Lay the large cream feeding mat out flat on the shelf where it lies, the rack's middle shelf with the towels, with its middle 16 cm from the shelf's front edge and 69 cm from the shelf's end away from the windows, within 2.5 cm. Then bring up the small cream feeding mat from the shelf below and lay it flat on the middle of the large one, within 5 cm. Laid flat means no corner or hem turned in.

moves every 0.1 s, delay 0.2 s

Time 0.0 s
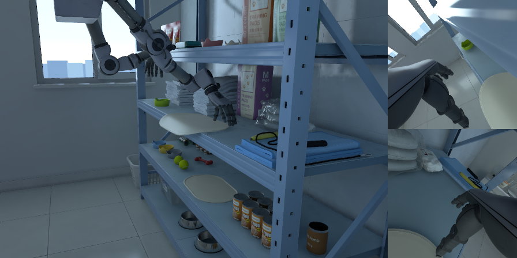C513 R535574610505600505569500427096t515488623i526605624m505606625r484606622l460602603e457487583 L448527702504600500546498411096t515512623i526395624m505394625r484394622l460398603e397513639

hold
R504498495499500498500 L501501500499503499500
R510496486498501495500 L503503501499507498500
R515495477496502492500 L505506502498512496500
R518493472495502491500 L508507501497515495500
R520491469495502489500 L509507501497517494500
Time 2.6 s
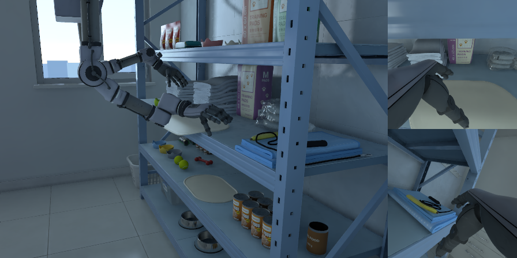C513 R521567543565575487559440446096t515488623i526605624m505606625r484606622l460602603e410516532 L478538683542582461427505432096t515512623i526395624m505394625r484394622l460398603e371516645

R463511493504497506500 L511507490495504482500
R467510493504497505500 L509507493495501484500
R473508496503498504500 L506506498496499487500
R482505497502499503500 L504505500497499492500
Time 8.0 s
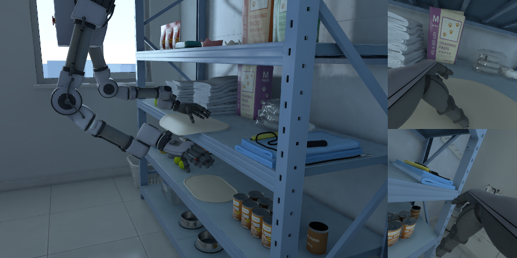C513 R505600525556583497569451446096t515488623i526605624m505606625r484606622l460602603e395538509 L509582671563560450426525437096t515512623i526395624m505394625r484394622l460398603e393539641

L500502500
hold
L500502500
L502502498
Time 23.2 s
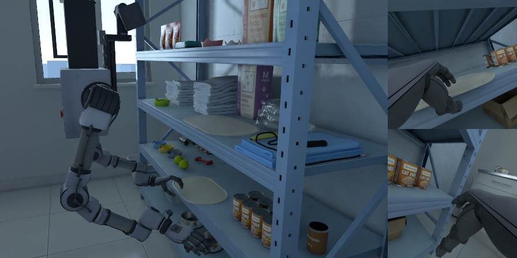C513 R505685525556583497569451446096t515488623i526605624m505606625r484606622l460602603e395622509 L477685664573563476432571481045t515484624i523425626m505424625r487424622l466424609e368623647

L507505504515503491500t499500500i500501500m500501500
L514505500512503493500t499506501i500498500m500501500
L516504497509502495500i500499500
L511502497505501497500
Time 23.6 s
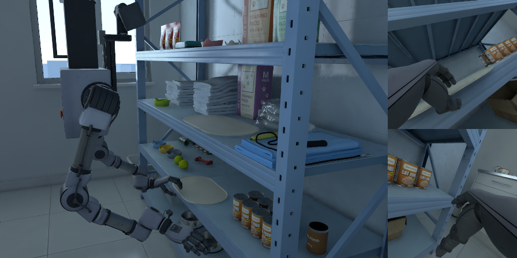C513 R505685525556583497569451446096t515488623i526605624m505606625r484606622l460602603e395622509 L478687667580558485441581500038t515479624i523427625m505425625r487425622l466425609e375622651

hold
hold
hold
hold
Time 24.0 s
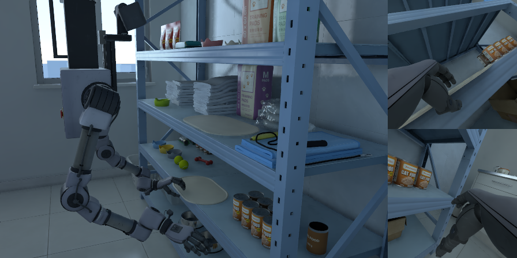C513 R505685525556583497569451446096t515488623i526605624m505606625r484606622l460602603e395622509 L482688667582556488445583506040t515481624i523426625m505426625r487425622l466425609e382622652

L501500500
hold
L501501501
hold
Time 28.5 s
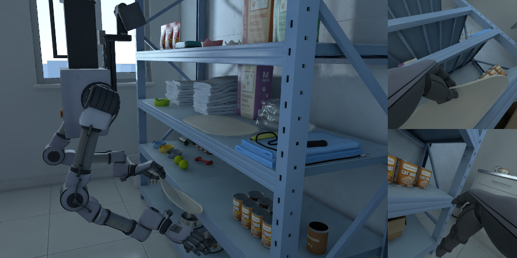C513 R505685525556583497569451446096t515488623i526605624m505606625r484606622l460602603e395622509 L460648619582556489444583508000t514460625i521447626m505445627r489454620l472452609e335613603

hold
hold
hold
hold
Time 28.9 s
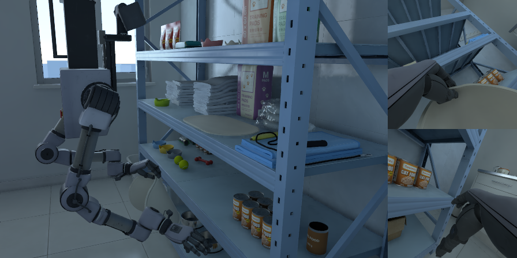C513 R505685525556583497569451446096t515488623i526605624m505606625r484606622l460602603e395622509 L456645612582556489444583508000t514460625i521447626m505445627r489455619l472452609e334609593

R500498499 L501498499
R500494500e500494500 L500494499e501494499
R500490500e501489500 L500489500e500488500
R500485501e501484500 L499485501e500484501
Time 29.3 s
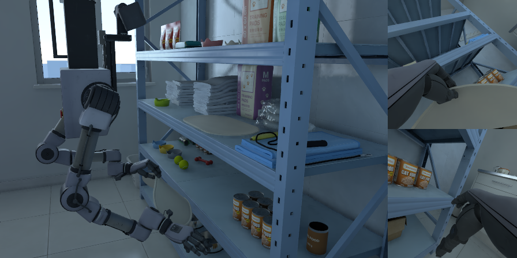C513 R505685525556583497569451446096t515488623i526605624m505606625r484606622l460602603e395622509 L456644612582556488444583508000t514460625i521447626m505445627r489454620l472452609e334609593

R500482500e500481500 L500481501e500481500
R500477500e499478500 L500476500e500478498
R501474500e498477500 L501473500e501476496
R501473500e498477500 L500473500e500476496
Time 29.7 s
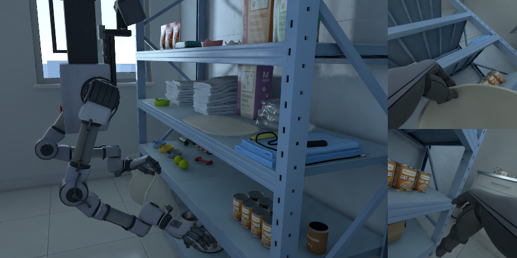C513 R505680525556582497569451446096t515488623i526605624m505606625r484606622l460602603e394617509 L456640612582556488444583508000t514460625i521447626m505445627r489455619l472452609e334603593

R500476500e499478500 L500476500e500477498
R499479500e500478500 L500478500e500478499
R499479500e500478500 L500478500e500478500
R500478500e500478500 L500477500e500478499
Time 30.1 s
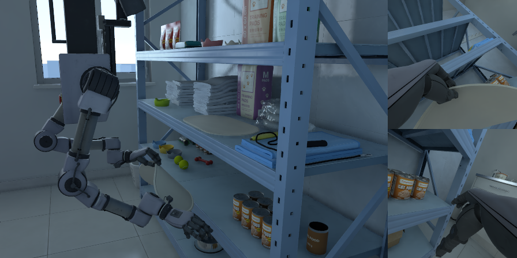C513 R505668525556583497569451446096t515488623i526605624m505606625r484606622l460602603e394607509 L456628612582556488444583508000t514460625i521447626m505445627r489455620l472452609e334593592

R501478500e500479500 L500478500e500478500
R500480500e501479500 L500480500e500479501
R500479500e500479500 L500479500e500479500
R500479500e500479500 L500478500e500478500
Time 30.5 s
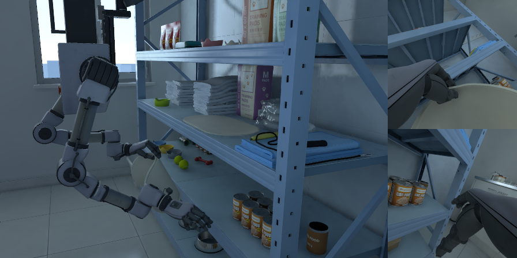C513 R505659525556583497569451446096t515488623i526605624m505606625r484606622l460602603e394598509 L456619612582556488444583508000t514460625i521447626m505445627r489455620l472452609e334584591

R500480500e501479500 L500479500e500479500
R500478500e500479500 L500478500e500478500
R500478500e500478500 L500477500e500478500
R500480500e501478500 L500479500e500478501
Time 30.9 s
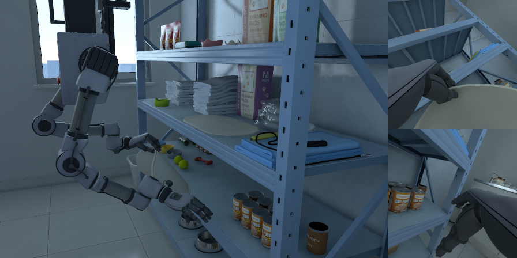C513 R505651525556583497569451446096t515488623i526605624m505606625r484606622l460602603e394590509 L456610612582556488444583508000t514460625i521447626m505445627r489455620l472452609e334576591

R500479500e501478500 L500478500e500478501
R501477500e500478500 L500477501e500478500
R501477500e500478500 L500476500e500478499
R500477500e500478500 L500477500e500477499
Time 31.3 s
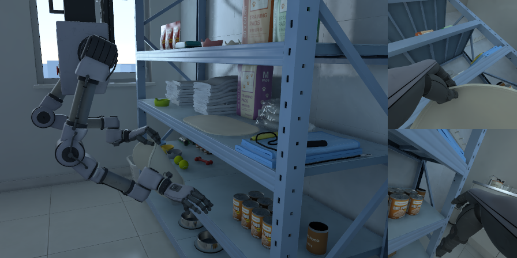C513 R505642525556583497569451446096t515488623i526605624m505606625r484606622l460602603e394580509 L456601612582556488444583508000t514460625i521447626m505445627r489455620l472452609e334567592

R500479500e500478500 L500479500e500478500
R500479500e500478500 L500479500e500478501
R500479501e500478500 L500478500e500478501
R500478500e500478500 L500477500e500478500
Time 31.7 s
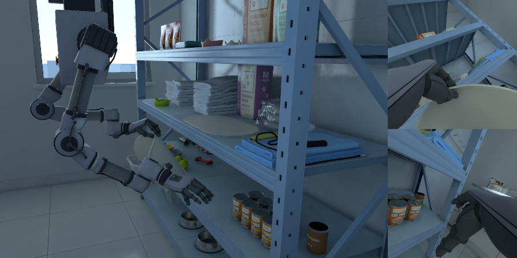C513 R505632525556583497569451446096t515488623i526605624m505606625r484606622l460602603e394571509 L456592612582556488444583508000t514460625i521447626m505445627r489455620l472452609e334558591

R500478500e500478500 L500477500e500478500
R500479500e500478500 L500479500e500478500
R500479500e501478500 L500479500e500478501
R500482500e502479500 L500482501e499479503
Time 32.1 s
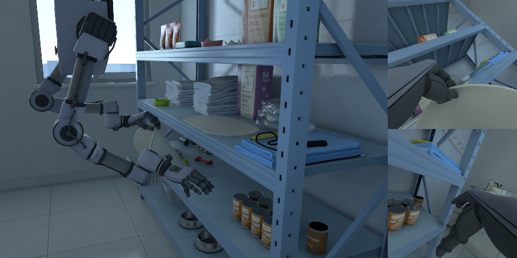C513 R505623525556583497569451446096t515488623i526605624m505606625r484606622l460602603e394562509 L456583612582556488444583508000t514460625i521447626m505445627r489455620l472452609e334549591

R500485500e503481500 L500485501e499482504
R500491500e502488500 L500491500e500488503
L500495500
hold
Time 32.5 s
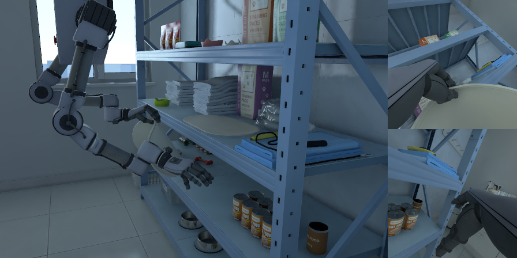C513 R505616525556583497569451446096t515488623i526605624m505606625r484606622l460602603e394554509 L456576612582556488444583508000t514460625i521447626m505445627r489455620l472452609e334540593

hold
hold
hold
L500497500500500499500
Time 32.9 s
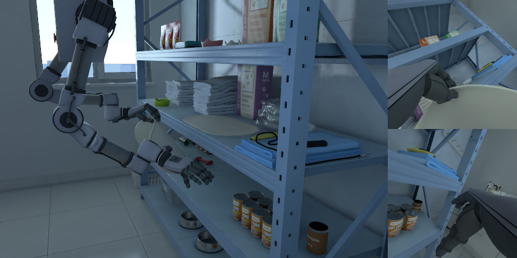C513 R505615525556583497569451446096t515488623i526605624m505606625r484606622l460602603e395553509 L456575612582556488444583508000t514460625i521447626m505445627r489455620l472452609e334539593

L500486500499501495500
L500472501499501491500
L500458502498502486500
L501450502497503483500
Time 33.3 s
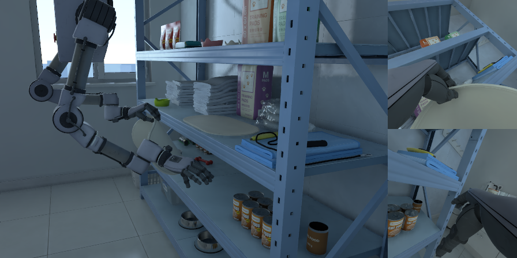C513 R505615525556583497569451446096t515488623i526605624m505606625r484606622l460602603e395552509 L456573612583554488447584508000t514460625i521447626m505445627r489455619l472452609e333539594

L502446502496503481500
L503444502496503480500
L507445504496503480500
L512448508496503480500
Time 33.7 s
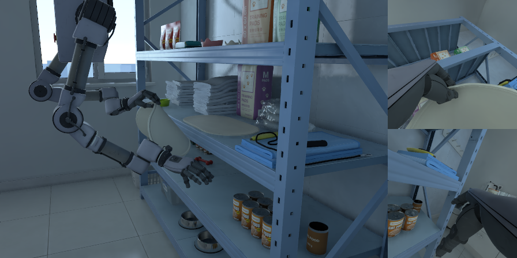C513 R505615525556583497569451446096t515488623i526605624m505606625r484606622l460602603e395552509 L457553613592534483466594506000t514460625i521447626m505445627r489455619l472452609e329540603

L523454515497502482500
L532464521497502485500
L541476526498501488500
L545487529498501492500
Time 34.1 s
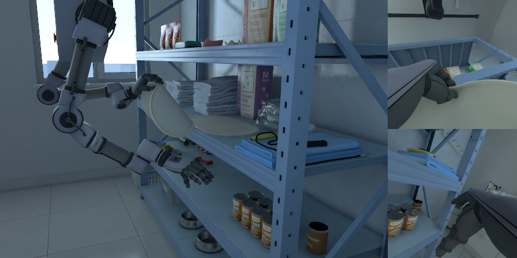C513 R504615525556583497569451446096t515488623i526605624m505606625r484606622l460602603e395552509 L462531616597508479492600502000t514460625i521447626m505445627r489455620l472452609e335546614

L547495531499500495500
L548499532499500496500
L548501532499499497500
L549501533499499497500
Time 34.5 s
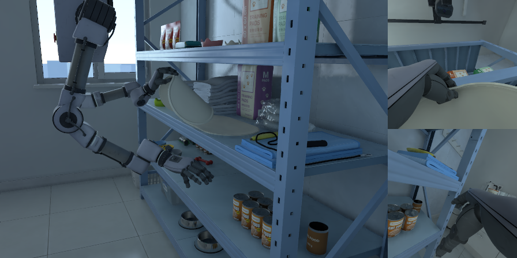C513 R505615525556583497569451446096t515488623i526605624m505606625r484606622l460602603e395552509 L480524628597495477504600499000t514460625i521447626m505445627r489455620l472452609e356554628

L547500532500499497500
L548500532500499497500
L547500531500500498500
L546503530499500499500
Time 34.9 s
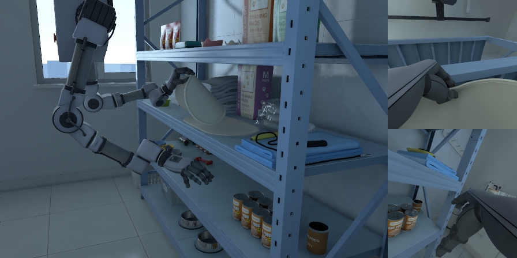C513 R504615525556583497569451446096t515488623i526605624m505606625r484606622l460602603e395552509 L500524641597491477509600498000t514460625i521447626m505445627r489455620l472452609e378556638

L540511527500499502500
L530521521502499507500
R500500500 L514529511503500511500
L501532503503500513500
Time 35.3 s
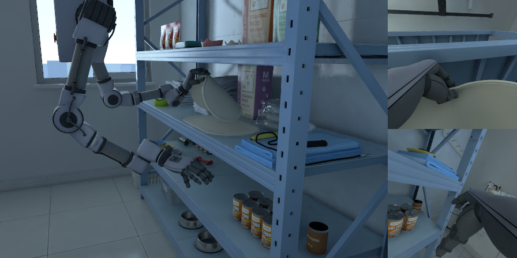C513 R505615525556582497568451446096t515488623i526605624m505606625r484606622l460602603e395552509 L518526654597489477510599498000t514460625i521447626m505445627r489455620l472452609e398552646

L495534498503499515500
L494533497504499515500
L493533497504499515500
L493531498503500514500
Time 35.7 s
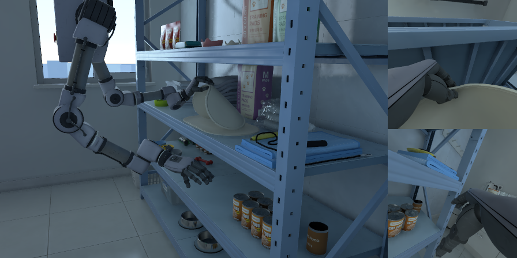C513 R505615525556583497569451446096t515488623i526605624m505606625r484606622l460602603e395553509 L521537656597504477496600501000t514460625i521447626m505445627r489455620l472452609e397551648

L492530497503500513500
L491528496503500513500
L490528495503500513500
L490527495503500513500
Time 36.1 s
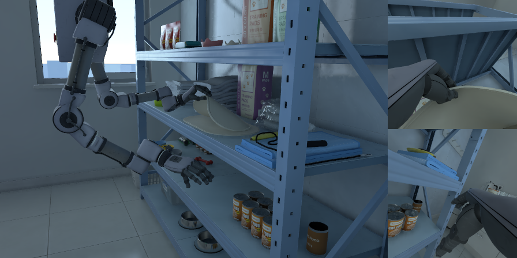C513 R505615525556583497569451446096t515488623i526605624m505606625r484606622l460602603e395553509 L518551655594525478475597506000t514459625i521447626m505445627r489455620l472452609e391553645

L490527495504500513500
L490526495504500512500
L490527495503500513500
L490526495503500513500
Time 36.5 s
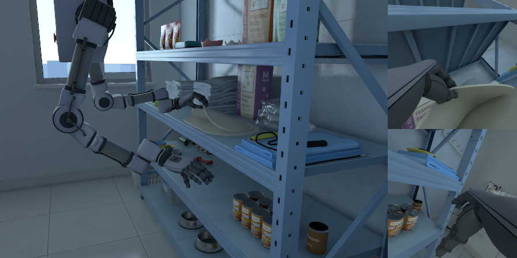C513 R505615525556583497569451446096t515488623i526605624m505606625r484606622l460602603e395553509 L513565653587545479456589510000t514459625i521447626m505445627r489454620l472452609e387555640

L491524496503499512500
L493520497502499509500
L495513498501500506500
hold
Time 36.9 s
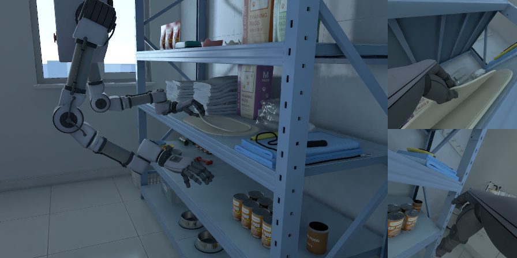C513 R505615525556583497569451446096t515488623i526605624m505606625r484606622l460602603e395553509 L509576651578560482442580514000t514459625i521447626m505445627r489454620l472452609e384556634

hold
hold
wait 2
L499500500
hold
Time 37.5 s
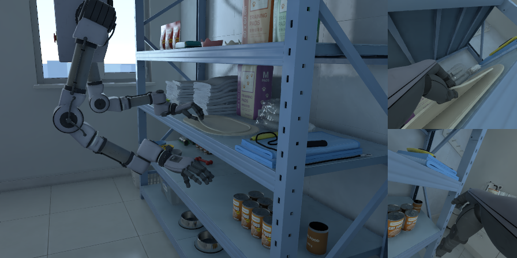C513 R505615525556583497569451446096t515488623i526605624m505606625r484606622l460602603e395553509 L508580651575564482438577515000t514459625i521447626m505445627r489454620l472452609e384557632

hold
L499499500
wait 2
Lt505468484i499518491m500511494r500498500l499497500
L500499500t502489494i500500498m500498497r499491501l497487502
Lt501514499i501485499m500486499r498475502l495478501
L500498499t501524500i502482499m500481499r498472502l495476500
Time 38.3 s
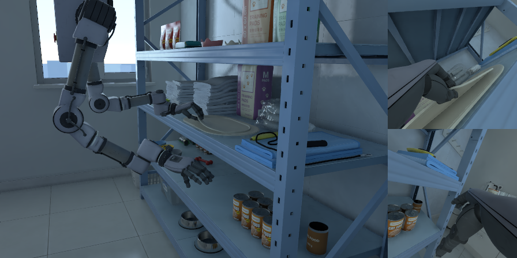C513 R505615525556583497569451446096t515488623i526605624m505606625r484606622l460602603e395553509 L508579651575564482438577515000t514459625i521446626m505445627r489453620l472451609e384557632

L500497500t501527501i502481499m500483500
L500496500t500521500i501488500r499491500
L500496500t500513499i500495500
L498496499
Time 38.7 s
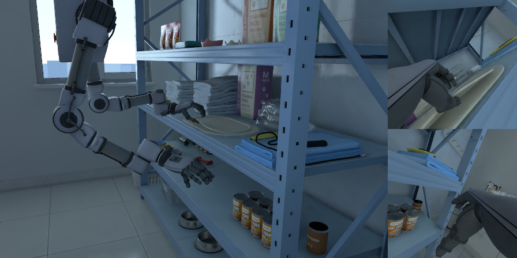C513 R505615525556583497569451446096t515488623i526605624m505606625r484606622l460602603e395553509 L508579650575564482438577514036t515479624i523429625m505427625r487426622l466426610e384557632

L491496496t500502499i500501500
L482495493t500498500
L474495492t500496500
L469493494t500494501
